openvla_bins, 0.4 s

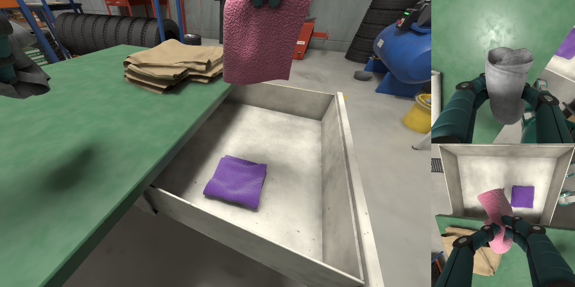R 76 -219 242, 4 65 76, -31 73 -61, 1, tips 0 -13 145, 12 5 147, -12 6 147. L -259 -84 183, -3 73 68, 100 6 -2, 14, tips 0 20 146, 12 -11 147, -12 -11 147. Base. Head 0 43. Camera 1038, 0 -73 -68

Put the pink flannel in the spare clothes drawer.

128 128 128 128 128 128 0 128 128 128 128 128 128 128 128 128 128 128 128 128 128 128 0 128 128 128 128 128 128 128 128 128 133 115 118 128 128
